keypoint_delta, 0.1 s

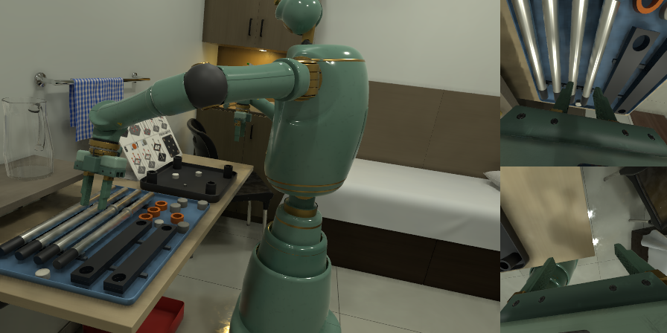R -12 332 1549, 0 100 0, 19 0 98, 110. L -344 367 752, -8 95 -29, 97 1 -25, 38. Base. Camera 1231, 3 29 96, 99 -11 0

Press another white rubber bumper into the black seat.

R500500500 L490502452498497490498497491 B500500500
